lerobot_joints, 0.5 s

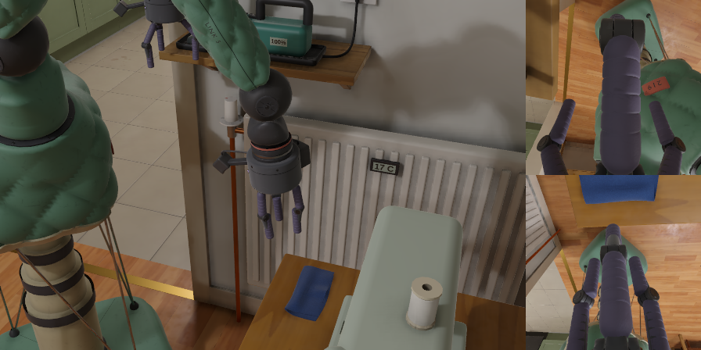R joints 44 14 19 107 -27 23 -6, 371 -495 888, 12 -1 -99, -28 -96 -2, 41. L joints -34 16 17 120 -25 42 56, 342 -10 1014, 0 0 -100, 0 -100 0, 102. Torso joints 252. Camera 12 -1178 1485, 36 76 -54, 90 -43 0
{"right_j1.pos": 44.0, "right_j2.pos": 14.4, "right_j3.pos": 18.6, "right_j4.pos": 106.8, "right_j5.pos": -26.6, "right_j6.pos": 22.6, "right_j7.pos": -5.7, "right_grip.pos": 40, "left_j1.pos": -34.4, "left_j2.pos": 16.2, "left_j3.pos": 16.6, "left_j4.pos": 120.2, "left_j5.pos": -25.3, "left_j6.pos": 41.5, "left_j7.pos": 55.5, "left_grip.pos": 100, "t1.pos": 251.6}

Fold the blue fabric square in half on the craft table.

{"right_j1.pos": 43.9, "right_j2.pos": 14.2, "right_j3.pos": 18.6, "right_j4.pos": 107.1, "right_j5.pos": -26.3, "right_j6.pos": 23.0, "right_j7.pos": -5.8, "right_grip.pos": 40, "left_j1.pos": -34.4, "left_j2.pos": 16.2, "left_j3.pos": 16.6, "left_j4.pos": 120.2, "left_j5.pos": -25.3, "left_j6.pos": 41.5, "left_j7.pos": 55.6, "left_grip.pos": 100, "t1.pos": 251.6}
